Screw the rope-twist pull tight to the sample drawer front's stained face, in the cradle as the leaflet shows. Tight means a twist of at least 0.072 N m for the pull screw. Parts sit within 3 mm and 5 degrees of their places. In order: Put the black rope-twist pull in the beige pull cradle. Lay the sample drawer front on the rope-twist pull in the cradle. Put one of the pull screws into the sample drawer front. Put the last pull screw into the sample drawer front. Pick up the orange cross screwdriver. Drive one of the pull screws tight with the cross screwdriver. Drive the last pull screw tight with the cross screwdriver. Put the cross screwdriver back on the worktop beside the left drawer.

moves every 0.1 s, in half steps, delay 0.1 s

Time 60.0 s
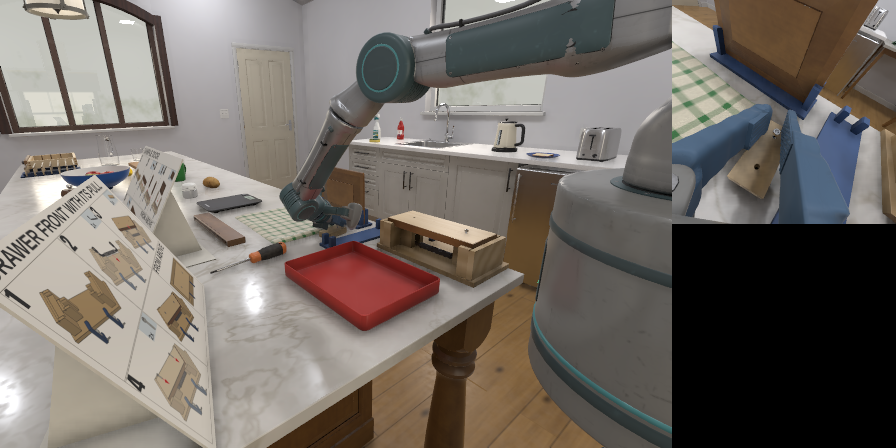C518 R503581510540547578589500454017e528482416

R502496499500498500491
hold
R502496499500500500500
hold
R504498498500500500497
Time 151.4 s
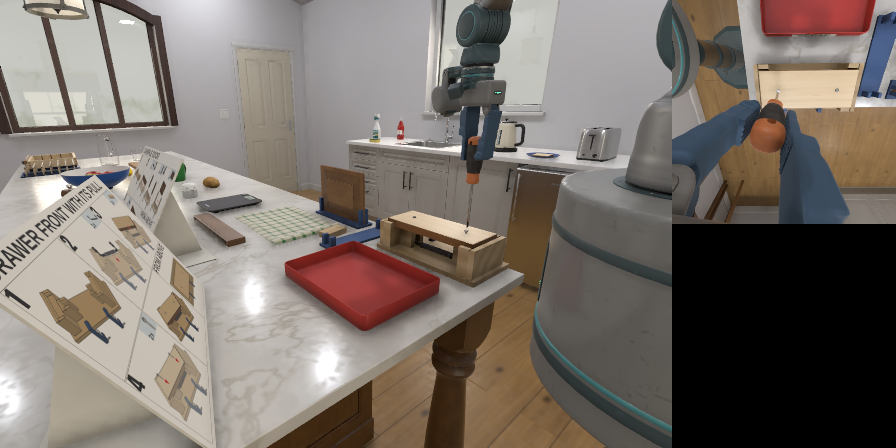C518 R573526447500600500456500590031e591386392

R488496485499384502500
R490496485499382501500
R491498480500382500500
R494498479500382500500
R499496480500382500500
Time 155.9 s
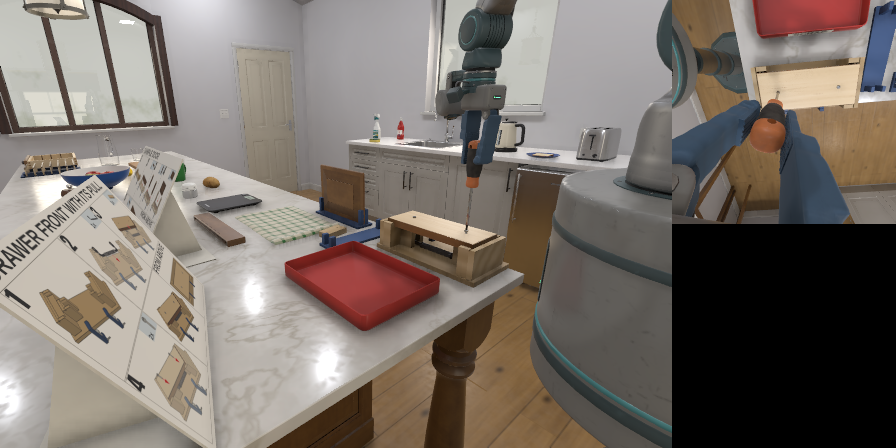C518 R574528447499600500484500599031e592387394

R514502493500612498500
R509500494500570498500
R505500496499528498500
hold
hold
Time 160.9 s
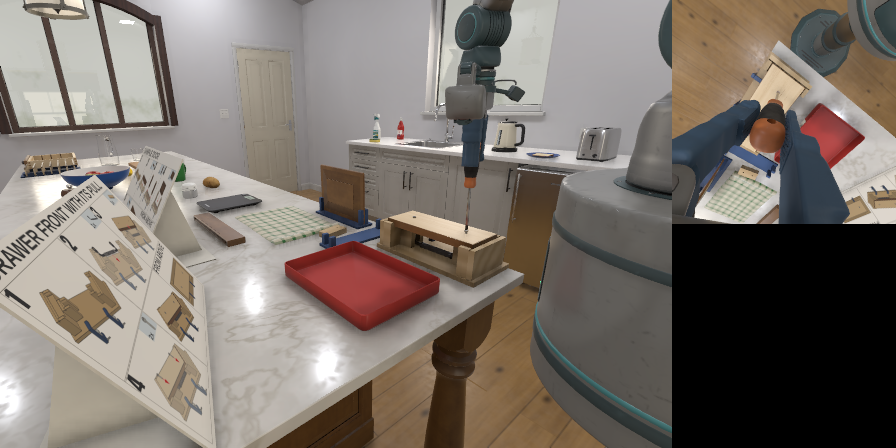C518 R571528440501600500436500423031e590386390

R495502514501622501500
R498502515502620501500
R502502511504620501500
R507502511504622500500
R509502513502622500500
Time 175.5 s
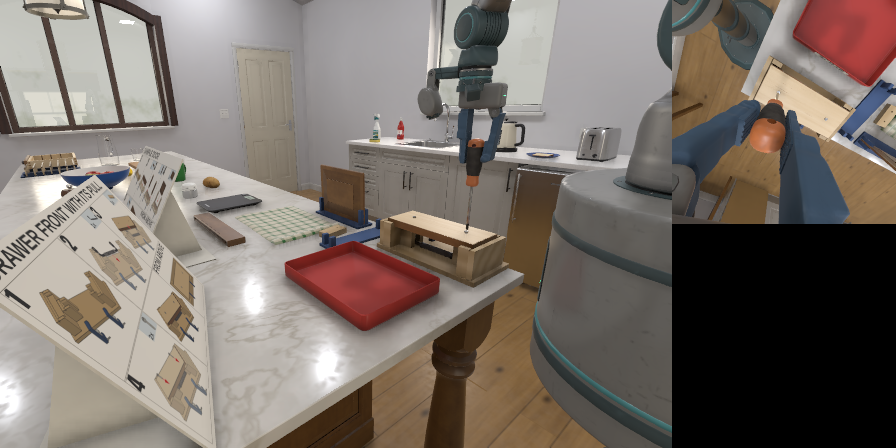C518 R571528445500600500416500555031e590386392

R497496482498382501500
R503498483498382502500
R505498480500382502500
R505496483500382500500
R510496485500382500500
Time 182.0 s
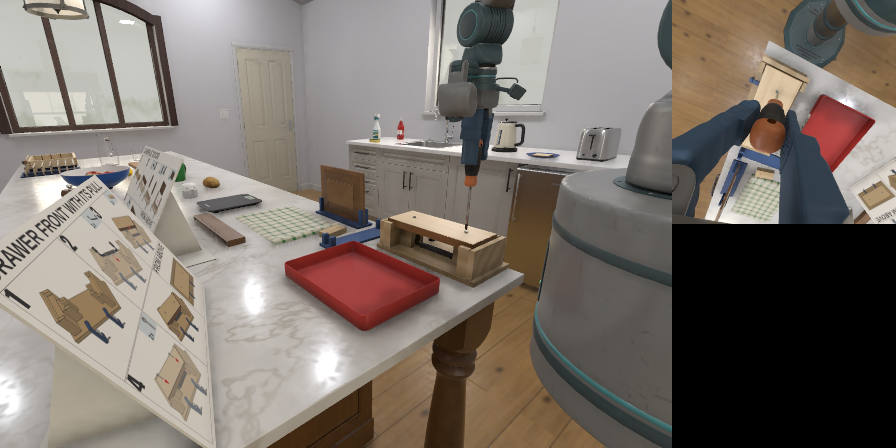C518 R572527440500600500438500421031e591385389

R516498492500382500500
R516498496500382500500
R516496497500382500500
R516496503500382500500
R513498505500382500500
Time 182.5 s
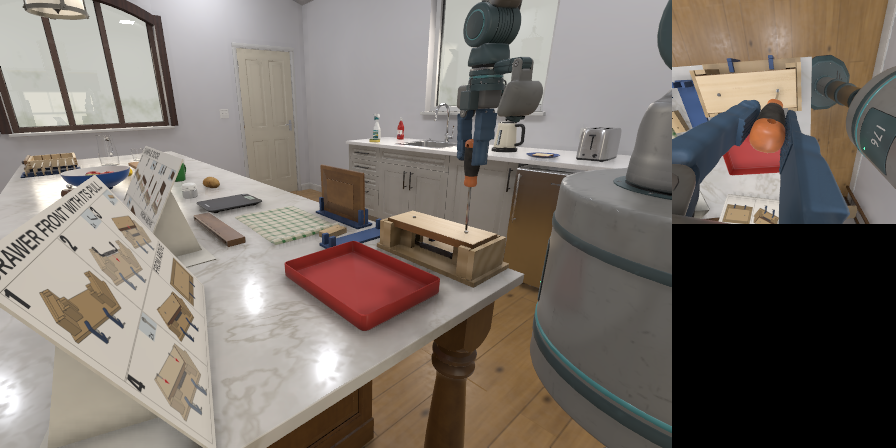C518 R575528439500600500539499408031e592384389

R512498508500390500500
R506498503501430499500
R503498498503472501500
hold
hold
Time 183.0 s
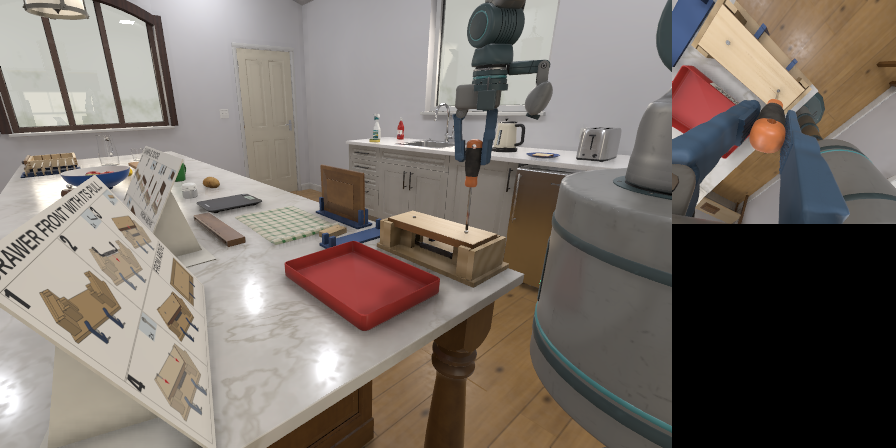C518 R577528441501600500591500458031e593385389

R500496500
R501498502
R501506502
R499510498500508500500
R497506493500546500500
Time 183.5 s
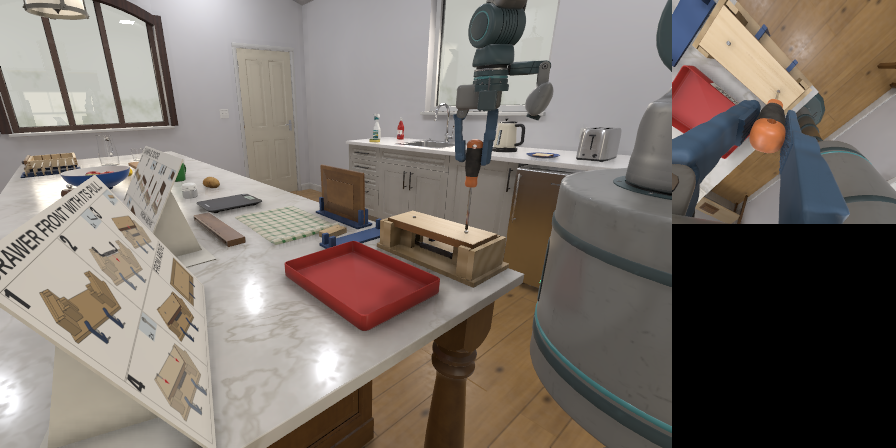C518 R578528441500600501591500458031e593385390

R490502489500590500500
R486500490500616500500
R483500491500620500500
R483502493502620501500
R484502496501620503500
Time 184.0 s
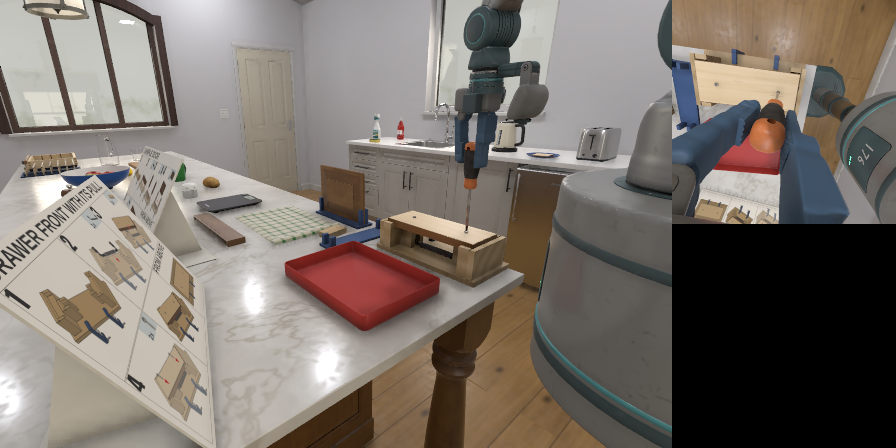C518 R575529440501600500538499407031e591385390

R484502501502622502500
R486500507500622502500
R488500510501620502500
R490502512501620502500
R492502512503620500500
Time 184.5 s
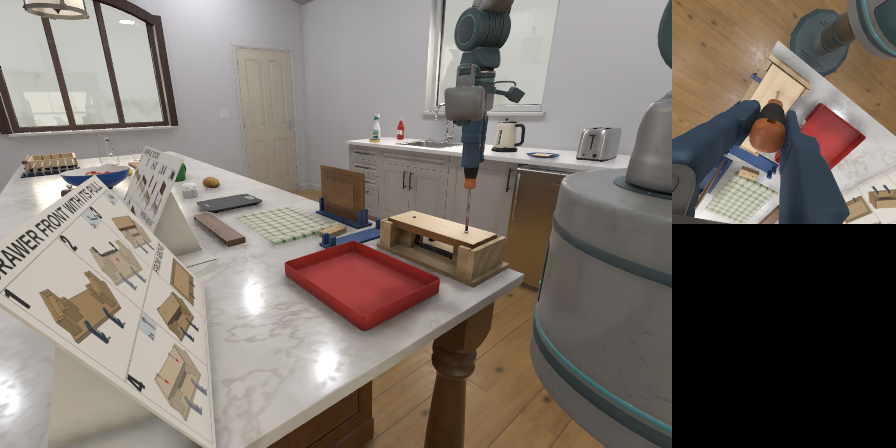C518 R572529441501600499436500423031e590386391

R495502514503622500500
R501502512504622502500
R503502513504620501500
R506502512504620500500
R511502512502620500500
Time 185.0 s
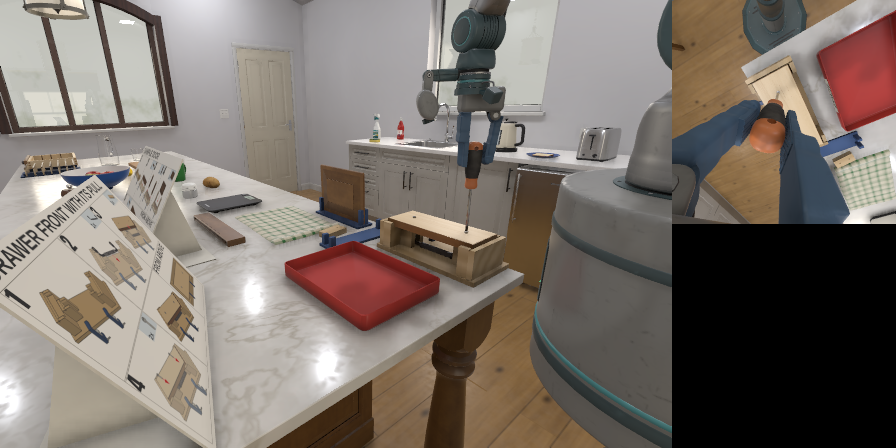C518 R571529444500600499402500521031e590387393

R515502509503620501500
R516502505503622500500
R517502504501622498500
R516502500501620498500
R518502497501620498500
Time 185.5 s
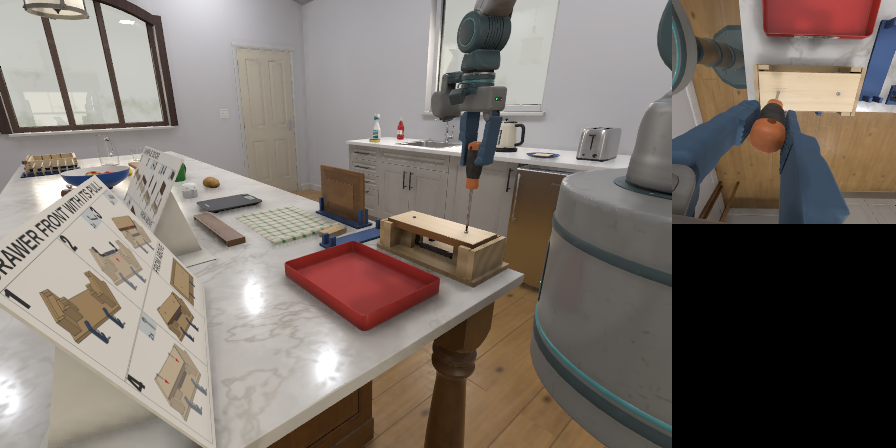C518 R574529447499600499473500596031e591387395

R517502491502612498500
R509502491502574498500
hold
hold
R501502497
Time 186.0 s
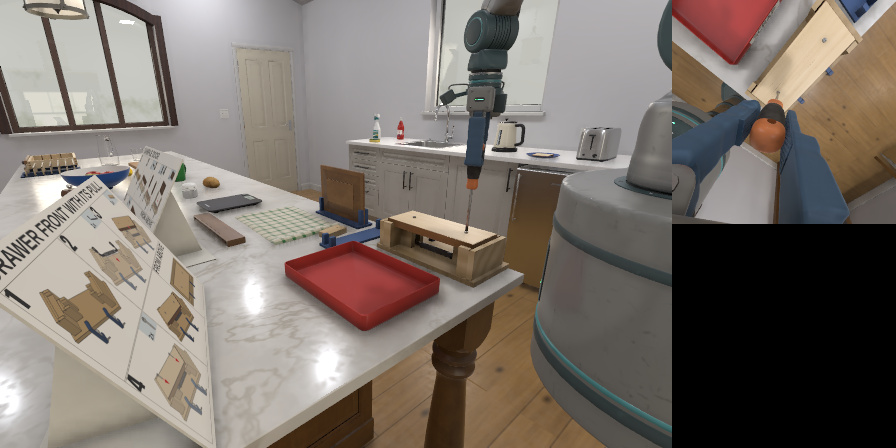C518 R577529446499600500546500589031e592387394

R503500496
R502494499500490500500
R500488500500474500500
R493486499502438499500
R487490499502404499500
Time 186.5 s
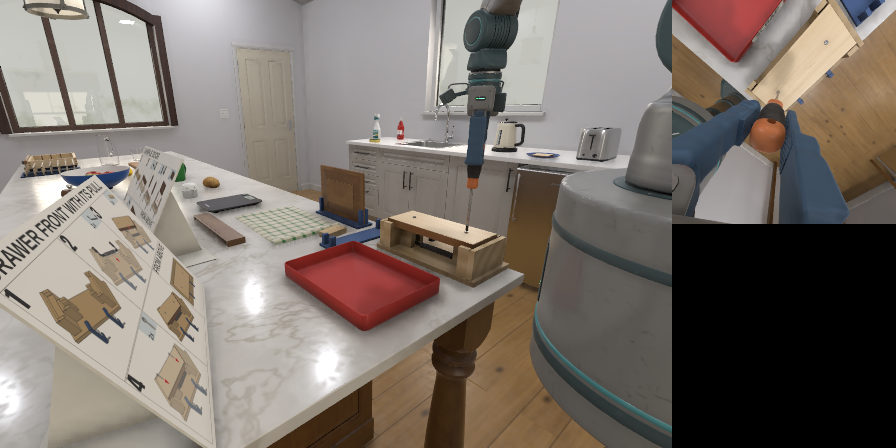C518 R577528447499600500539500592031e593387394

R482496497500386500500
R482498497498384500500
R485498492500384502500
R485498488499382502500
R486496484499382502500
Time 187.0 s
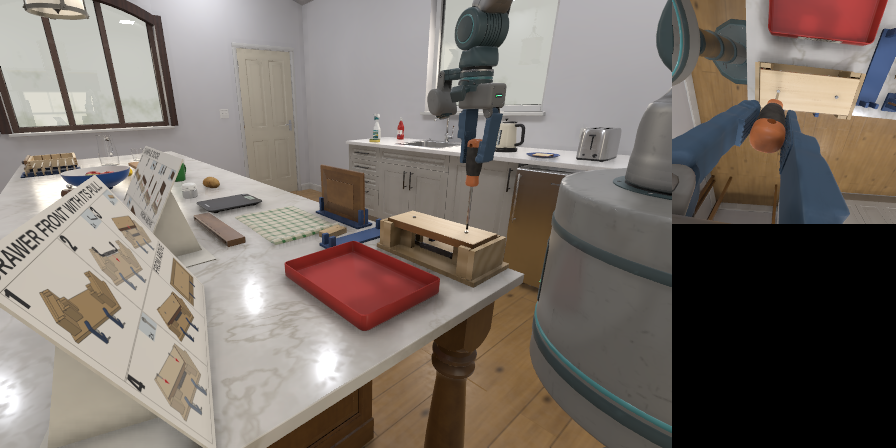C518 R573528447500600500446500584031e591387393

R490496485499382501500
R493498483498384501500
R498498479501384502500
R499498480500382500500
R503496480500382500500
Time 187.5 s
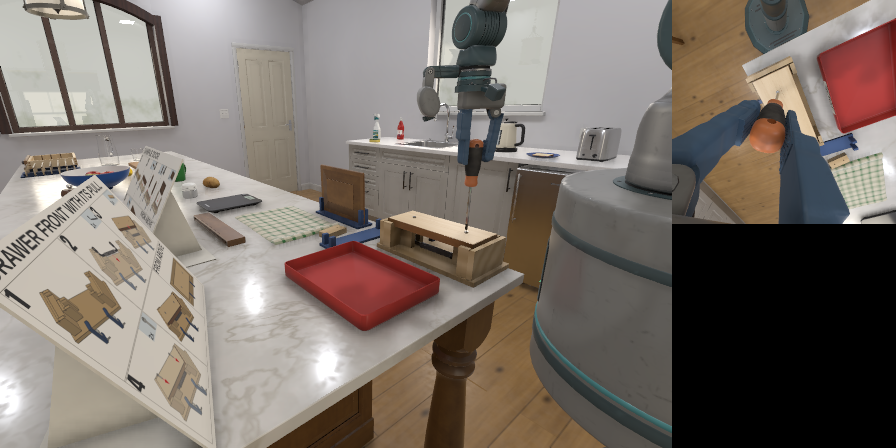C518 R570528443500600500400500495031e590386391

R507496483500382500500
R512498486499382502500
R513498485500382500500
R514498489500382500500
R513496494499382498500
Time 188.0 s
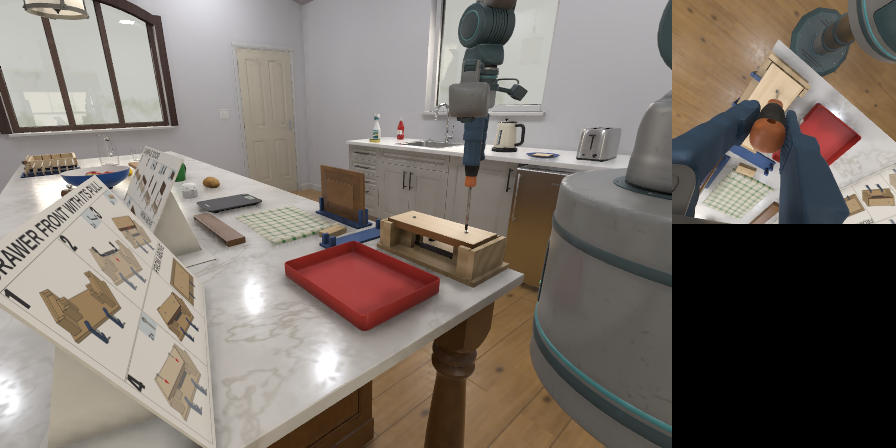C518 R572528439500600500456500410031e591385389

R514498497500382498500
R516498499500382500500
R516498501500382500500
R515496506500382500500
R512496508500390500500
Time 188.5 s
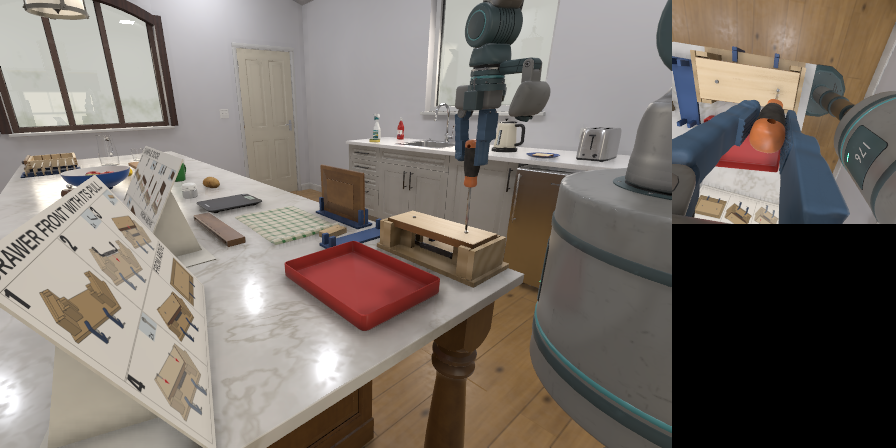C518 R576528439500600500557500418031e592385389

R507498504500430500500
R502498499502472499500
hold
hold
R502498495501500502500
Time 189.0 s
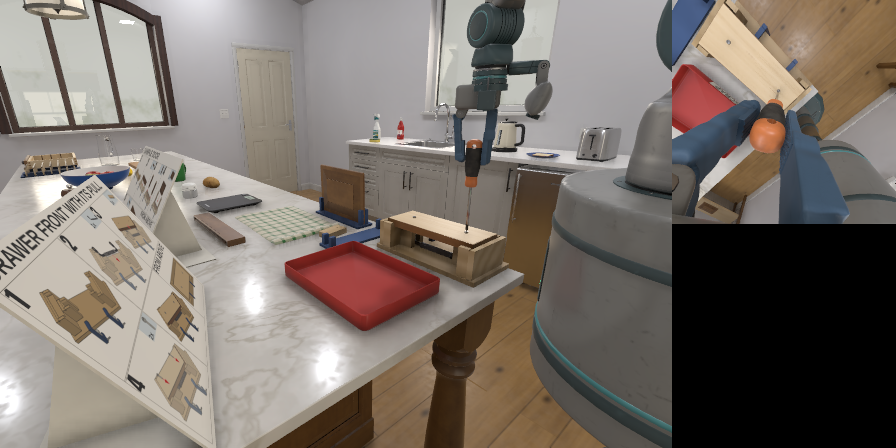C518 R577528441501600500591499459031e593385389

hold
R502498499
R501498502
R501502502
R500508500
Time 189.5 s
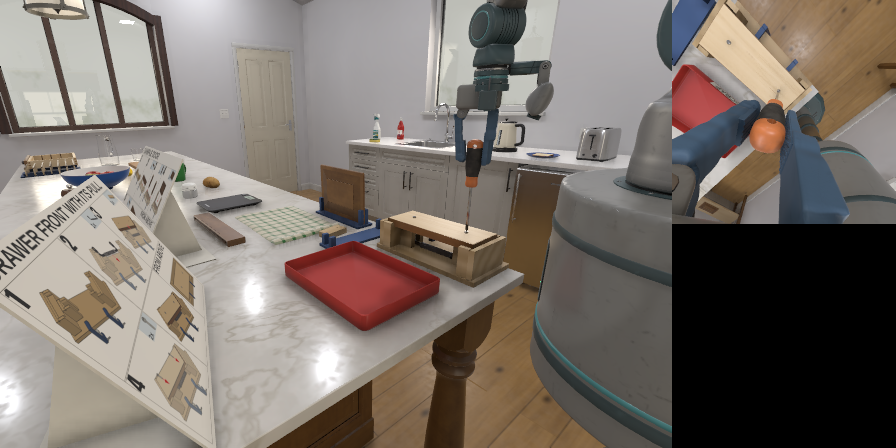C518 R578528441500600500591500459031e593385389

R498508496500524500500
R493504490500570500500
R489500488500606500500
R484500489500620500500
R482500493500622500500
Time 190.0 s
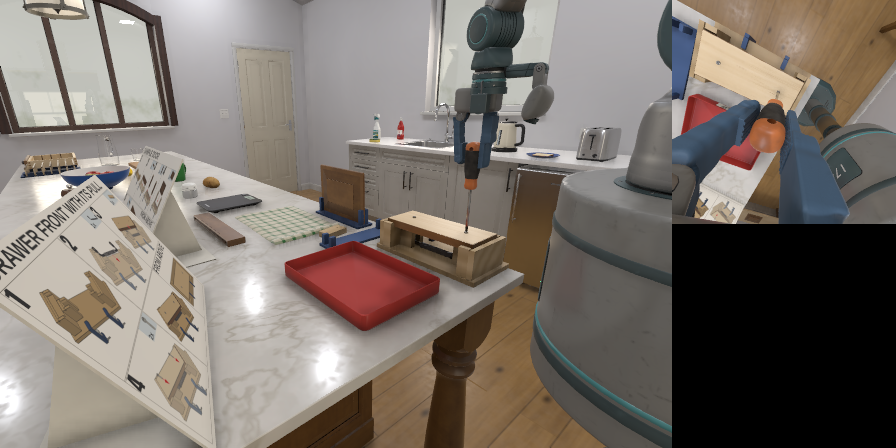C518 R577529440501600500566500425031e592385390

R481500497500620500500
R486500498501620502500
R486500503502620502500
R486500504502620502500
R489500511501620502500
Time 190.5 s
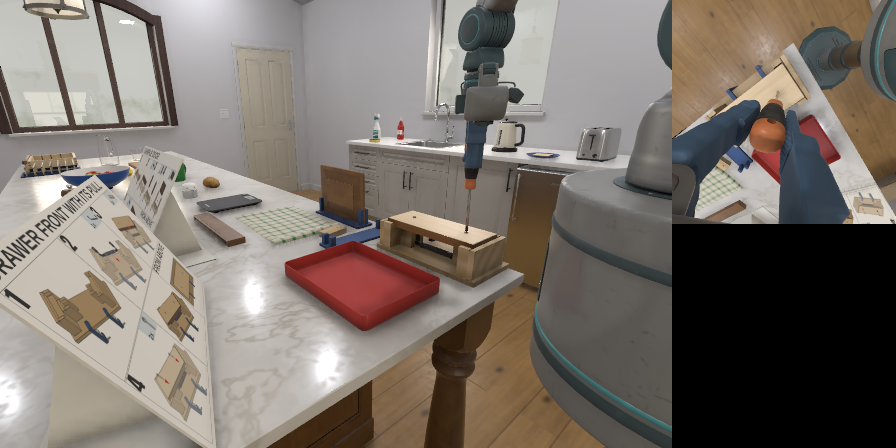C518 R573529440501600500464500407031e590386391

R492500513501620502500
R495500514501620501500
R496502514503620499500
R500502511504620499500
R507500511504620500500
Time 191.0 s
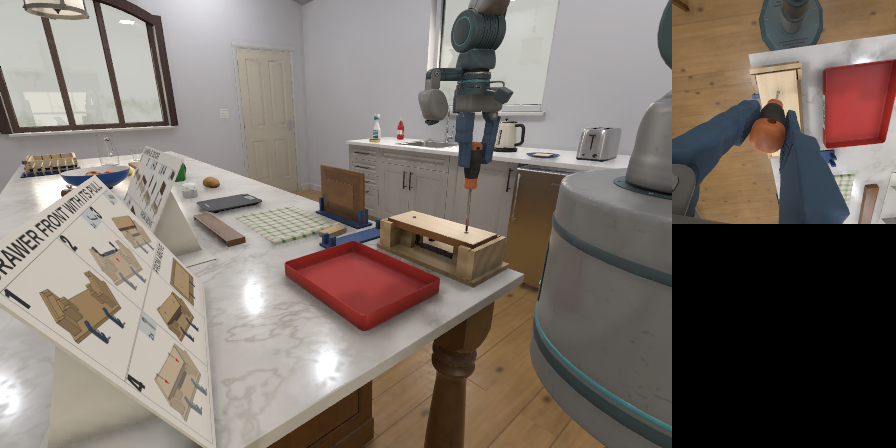C518 R571529443501600498401500487031e589387393

R509500513502620500500
R510502512502622499500
R514502508502620499500
R518500502503620500500
R517500500503620500500
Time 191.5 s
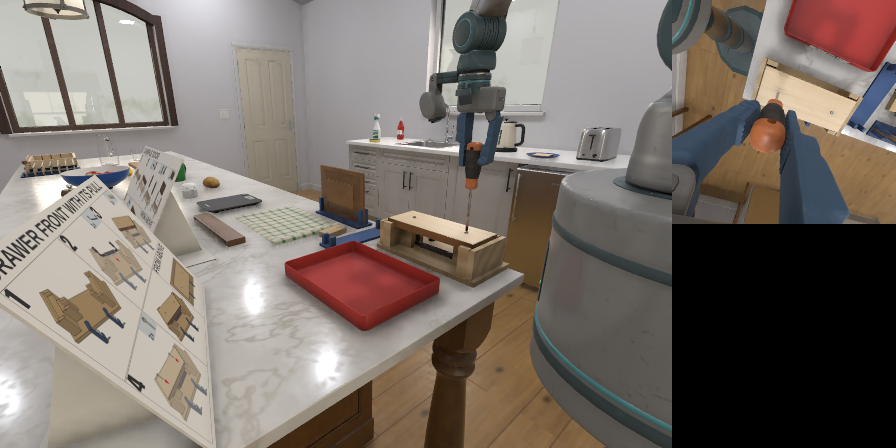C518 R573529447500600499442501581031e590388395

R518502499501620498500
R515502495500620498500
R512502494500596498500
R506500492501550498500
hold
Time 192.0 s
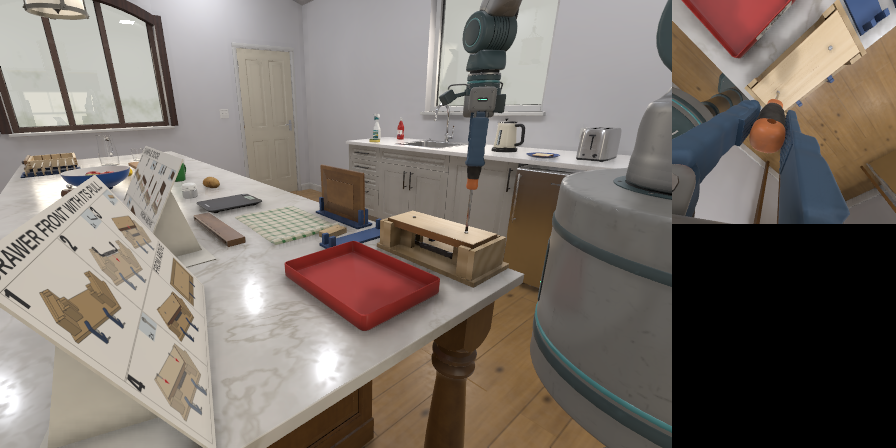C518 R577529447499600500539501592031e592387394

hold
hold
R501494497500490500500
R499486498500474500500
R494486501500438500500
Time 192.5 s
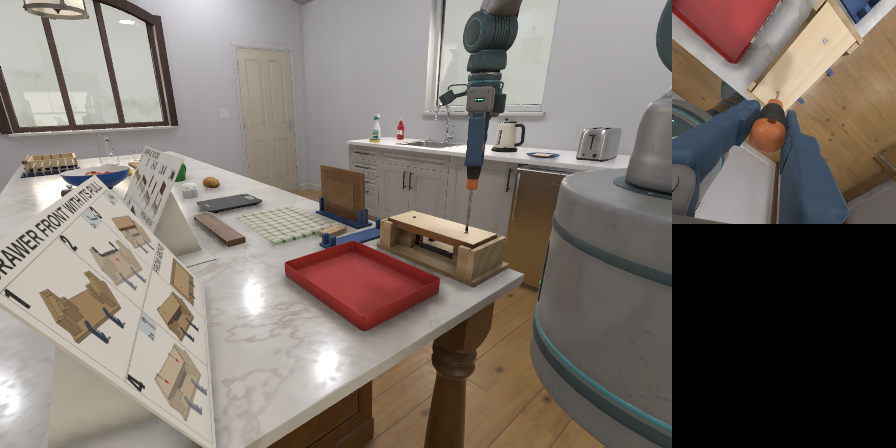C518 R577529447499600500543500590031e592387394

R487492501500404500500
R483498498500386500500
R482498495500382500500
R485496492500384502500
R485496488499384502500
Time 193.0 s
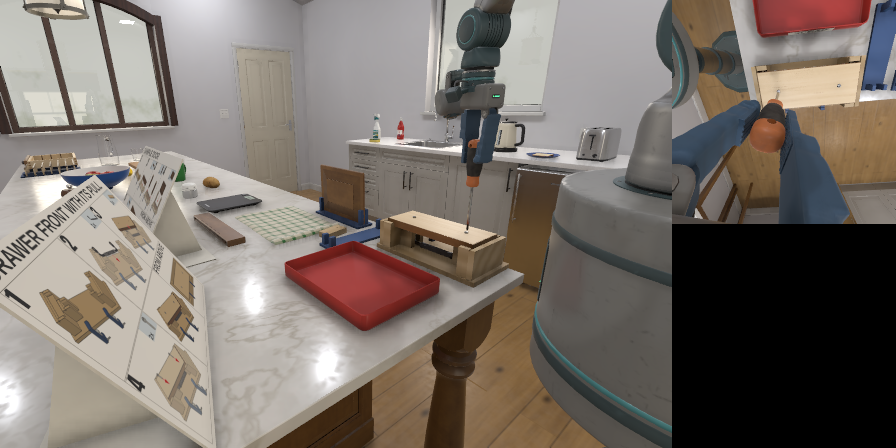C518 R574528447500600500463500593031e591387393

R489496483501384503500
R491498483500382503500
R492498484498382501500
R497498480500382500500
R499498480500384500500
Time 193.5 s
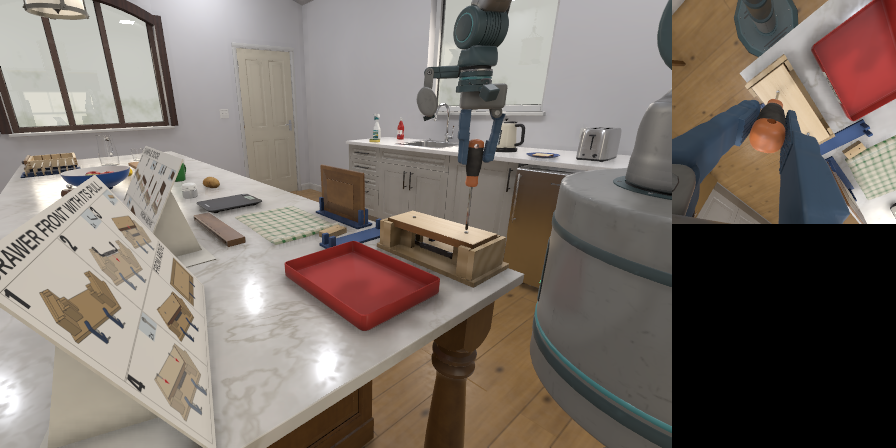C518 R571528444499600500401500514031e590386392

R503496480500384500500
R507496483500382500500
R508498484500382500500
R512498486500384500500
R511498491499384498500
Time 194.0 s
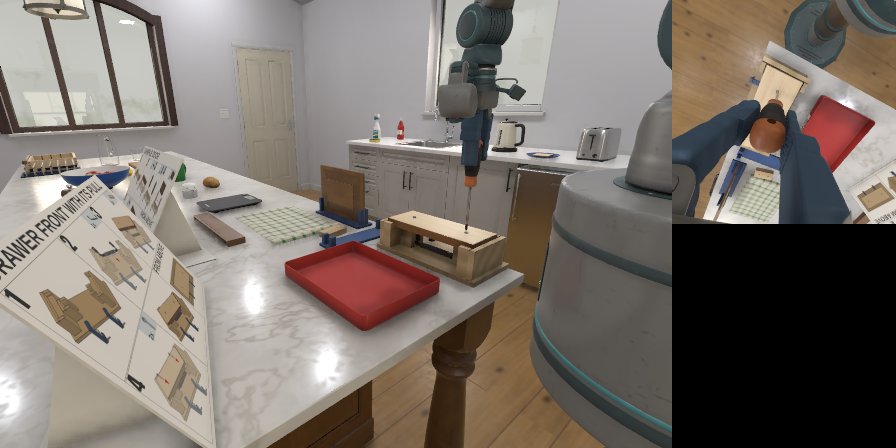C518 R572528440500600500439500421031e591385389

R514498493499382498500
R517498496500382500500
R516496498500382500500
R516496503500382500500
R515496506500382500500
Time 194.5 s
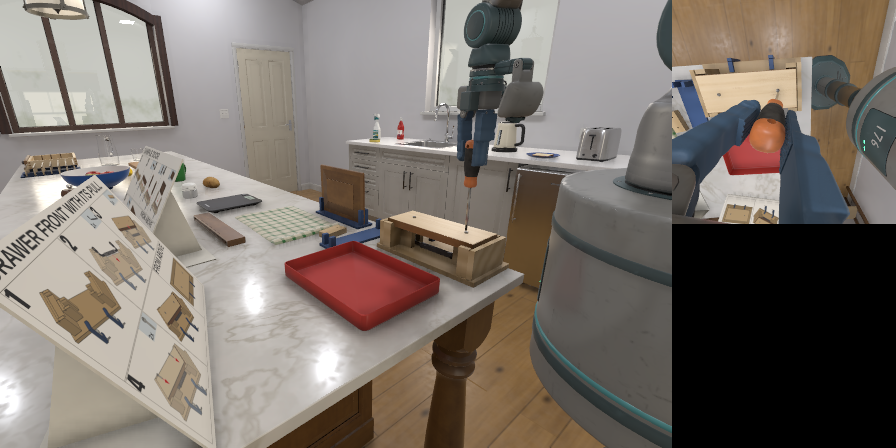C518 R575528439500600500539500408031e592384389

R511498508500390500500
R507498504500430500500
R502498499502472499500
hold
hold
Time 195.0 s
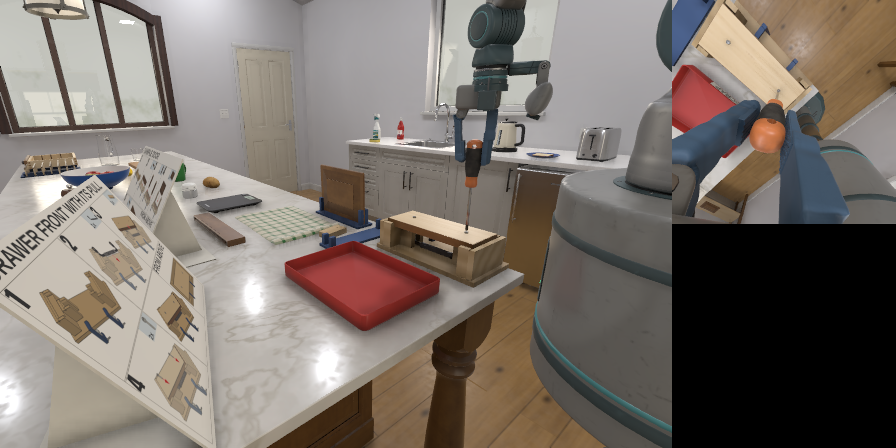C518 R577528441500600500591500458031e593385389

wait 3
R501498497
hold
hold
R502498499
R503500501
R500506500
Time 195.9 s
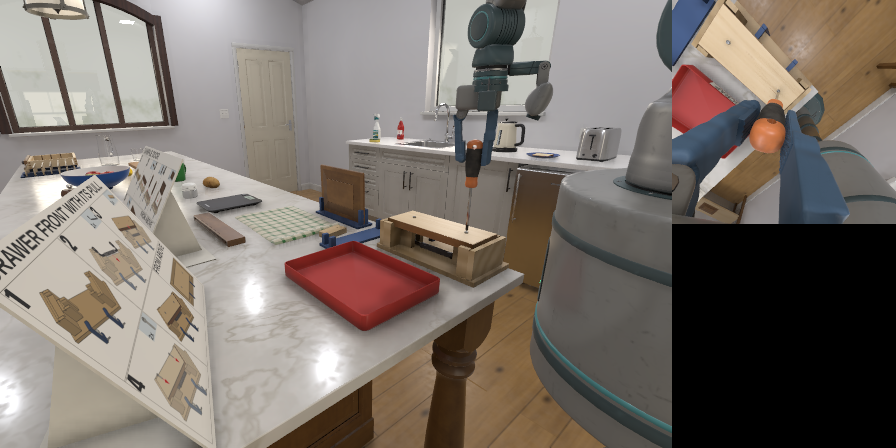C518 R578528441501600501591500459031e593385389

R499510498500506500500
R495506494500546500500
R493502490500592500500
R489502490500616500500
R488502490501620501500
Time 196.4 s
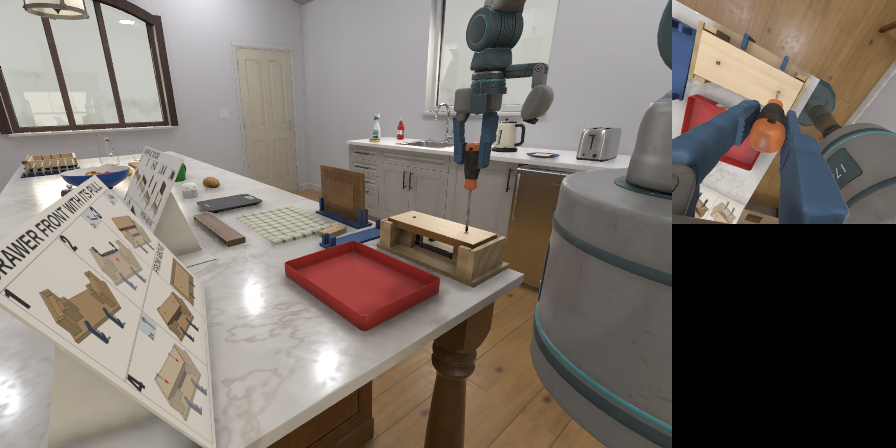C518 R577529440501600500566500425031e592385391

R486502493502620501500
R484502498500620500500
R481502503500622500500
R486502507500622502500
R488502507502620501500
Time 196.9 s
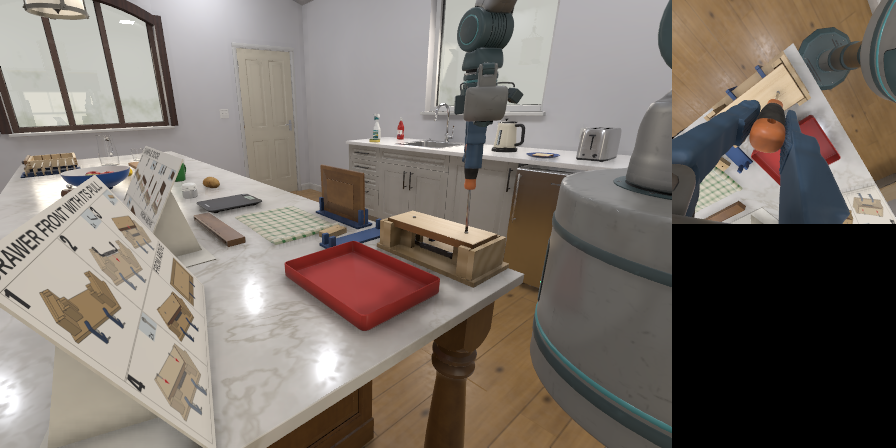C518 R573529440502600499465500407031e590386391

R491502509503616501500
R494504508503590500500
R501498496500482500500
hold
hold
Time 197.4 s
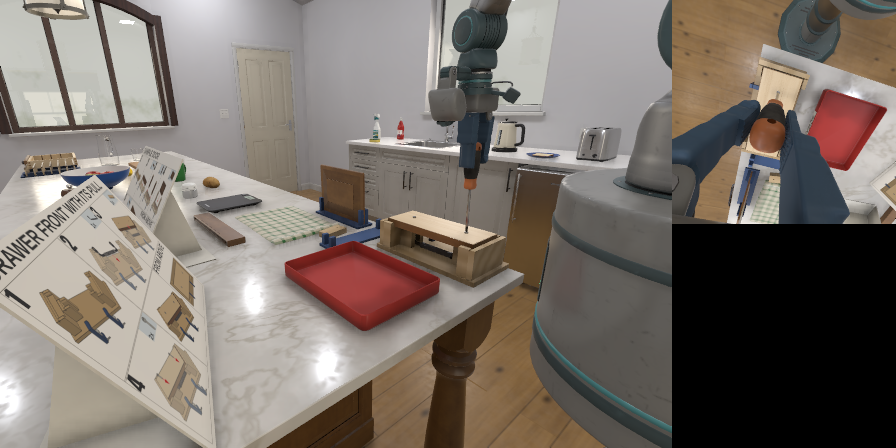C518 R571529441501600499427500432031e589387392

hold
hold
R500498500500516500500
R499498501500530500500
R499498502500534500500
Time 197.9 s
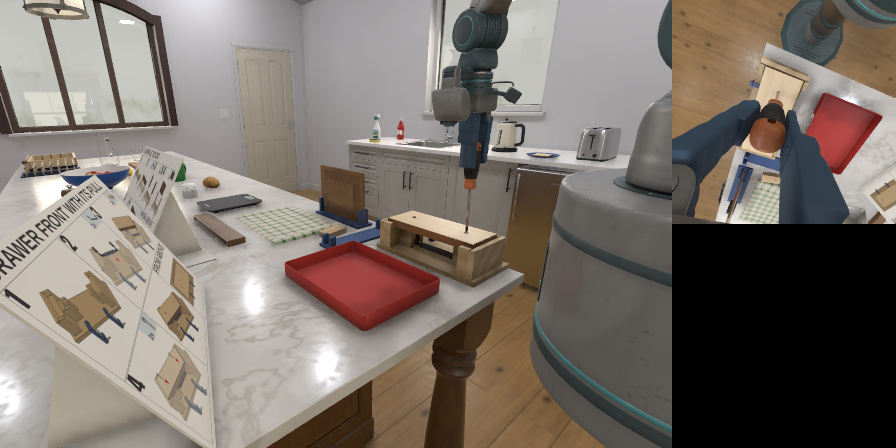C518 R571529441501600499423500436031e589386392

R500498500502530501500
R501498498502520501500
hold
hold
R498500495501486498500
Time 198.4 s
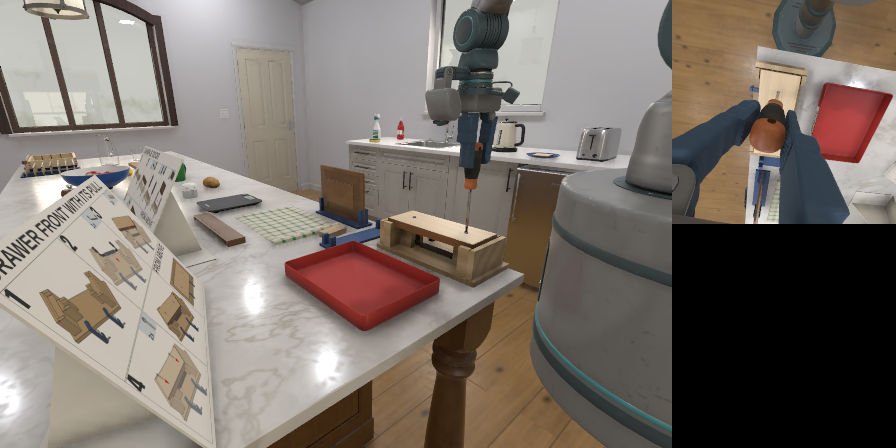C518 R571529442500600499413500450031e590386392

R503498495500474500500
R502498497500478500500
R501496498
R500492497
R500488497
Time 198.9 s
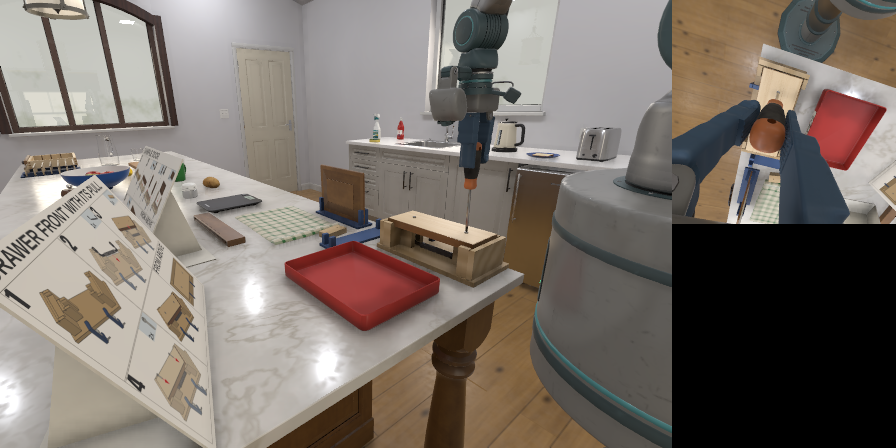C518 R571529442501600498420500439031e590386392

R501484496
R501484496
R500488497
hold
hold
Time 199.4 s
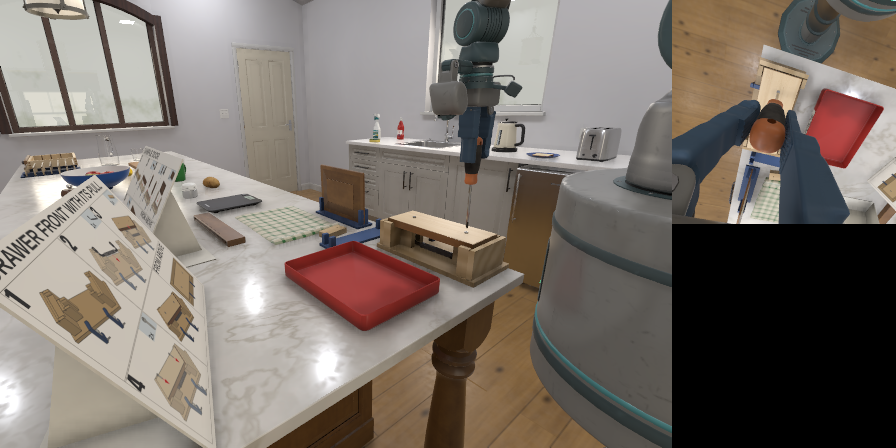C518 R571526441501600499420500439031e590385390

hold
R500478497
R496462499499506502500
R469458504494524505500
R437468511487544508500
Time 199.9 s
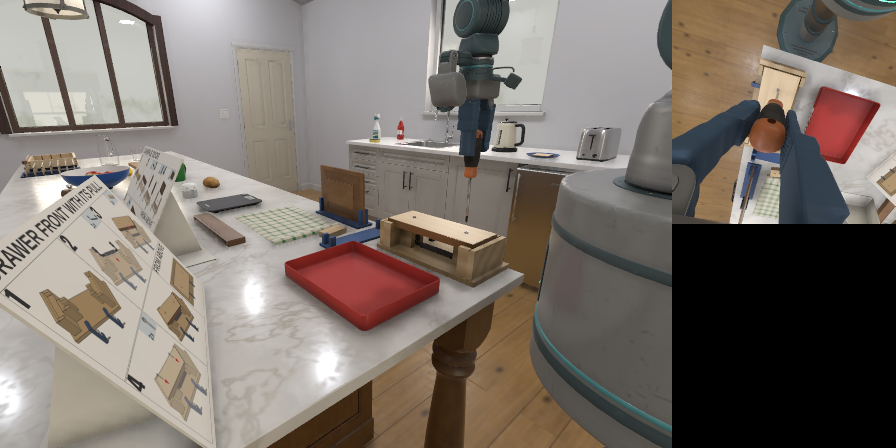C518 R570522442500600498418499442031e591384387

R411488516482558510500
R399506520478564511500
R394520523474564511500
R390524525473560509500
R391528525473556508500
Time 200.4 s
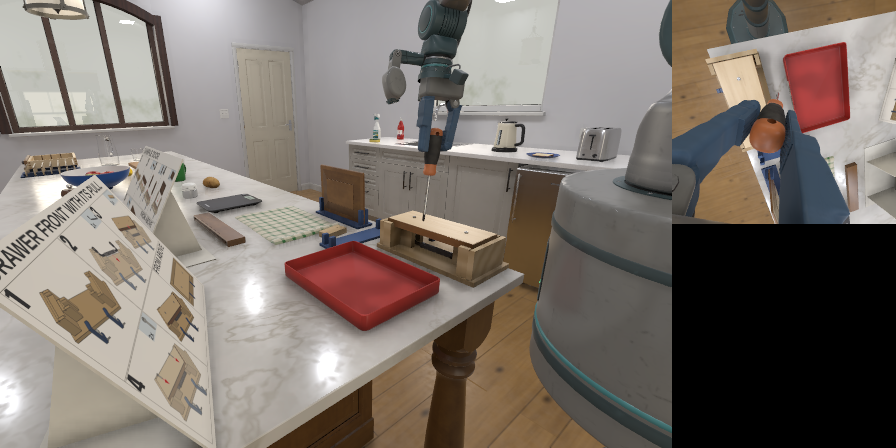C518 R546522447487598482401486493031e584390396

R393532523474550509500
R393532522474546507500
R392532519477542507500
R391532518477538507500
R392532517477536507500
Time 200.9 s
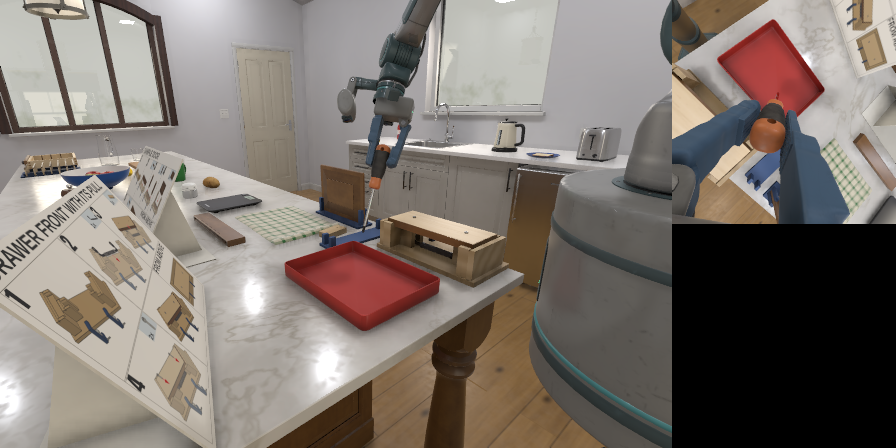C518 R518530453473591468408485537031e571405412

R393534516477534506500
R390536519476530506500
R391536513479528507500
R391536510481526507500
R394536508481524508500
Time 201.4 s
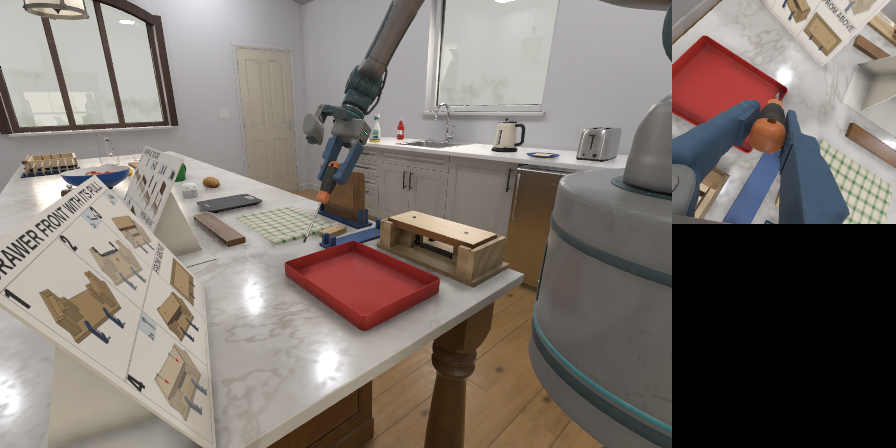C518 R490539458459582459422492562031e558424422

R390538512481520507500
R391540511481518508500
R392542505484518509500
R394542503486516511500
R400544501488514513500
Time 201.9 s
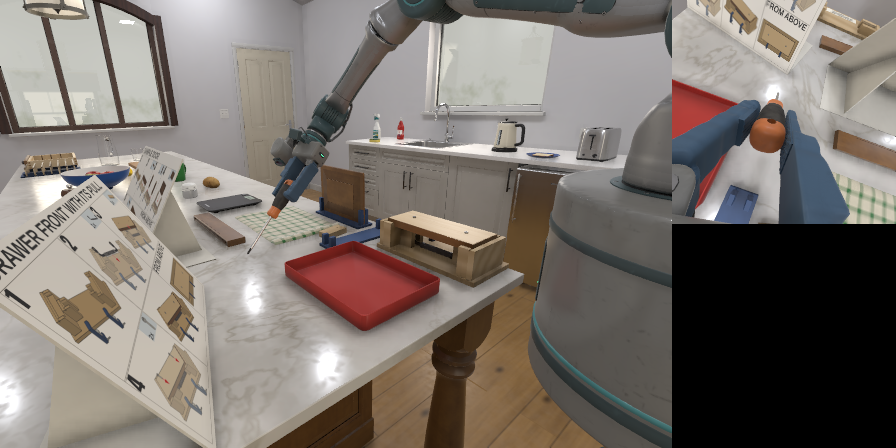C518 R461550460448572454433500575031e546449427

R416554500490512512500
R438562501495508509500
R474566508505504496500
R508566513515502484500
R527562518523502472500
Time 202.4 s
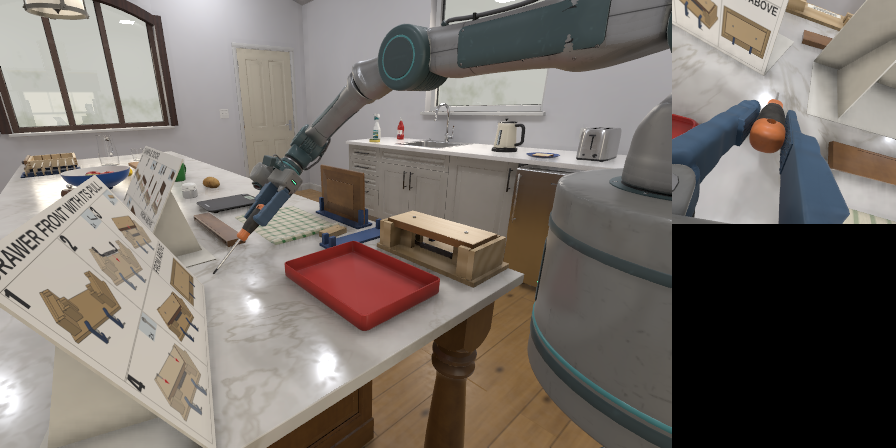C518 R445565462443568454438501578031e539477427

R532566517530502463500
R528568516534500458500
R525568514534500458500
R523566512533500460500
R518558509531500463500
